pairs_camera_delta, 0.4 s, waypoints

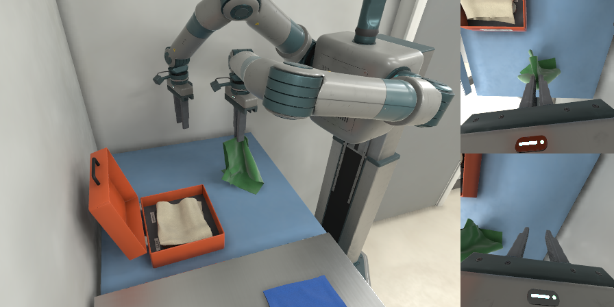R -186 -121 1190, -2 82 57, -54 -49 69, 44. L 30 -58 1044, -2 82 57, -48 -51 71, 9. Base. Camera 749, 2 -82 -57

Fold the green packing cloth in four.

R: position x=+0 y=+0 z=+0 | L: position x=-33 y=-19 z=-26 rotation rx=+0.0 ry=+3.1 rz=+1.9 grip=-3 | base forward=+0 left=+0 turn_left=+0.0
